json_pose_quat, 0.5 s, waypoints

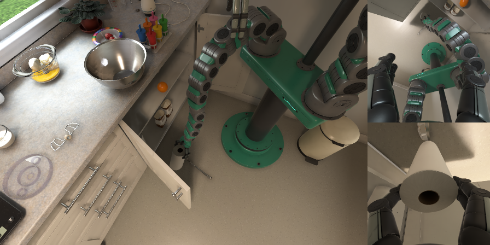R 659 -74 113, 48 12 -87, -23 97 0, 89, tips 0 -55 146, 12 51 147, -12 51 147. L 434 -49 1048, 0 0 -100, -40 -92 0, 126, tips 0 75 145, 12 -74 147, -12 -74 147. Camera 804 401 1395, -19 -46 -87, -90 43 -4
{"right": {"position": [0.659, -0.074, 0.113], "rotation": [0.254, -0.112, 0.960, 0.031], "gripper": 0.089, "thumb": [0.000, -0.055, 0.146], "index": [0.012, 0.051, 0.147], "middle": [-0.012, 0.051, 0.147]}, "left": {"position": [0.434, -0.049, 1.048], "rotation": [0.000, 0.979, -0.205, 0.000], "gripper": 0.126, "thumb": [0.000, 0.075, 0.145], "index": [0.012, -0.074, 0.147], "middle": [-0.012, -0.074, 0.147]}}

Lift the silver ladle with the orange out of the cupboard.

{"right": {"position": [0.618, -0.084, 0.101], "rotation": [0.213, -0.114, 0.970, 0.026], "gripper": 0.074, "thumb": [0.000, -0.039, 0.146], "index": [0.012, 0.038, 0.147], "middle": [-0.012, 0.041, 0.147]}, "left": {"position": [0.434, -0.049, 1.047]}}
